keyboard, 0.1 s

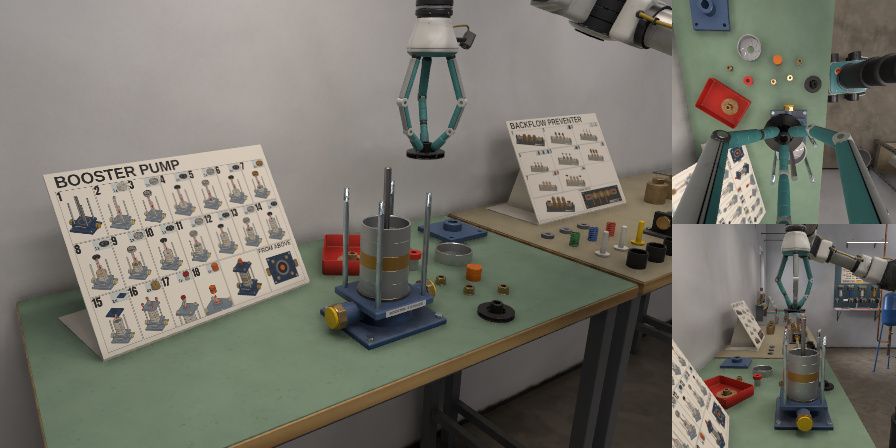R 158 156 942, 0 100 0, 5 0 -100, 16, tips 0 -15 199, 12 7 199, -14 7 199. Camera 458, 0 31 95, 100 -1 0

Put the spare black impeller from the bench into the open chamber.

> a13 r5 s13 x15
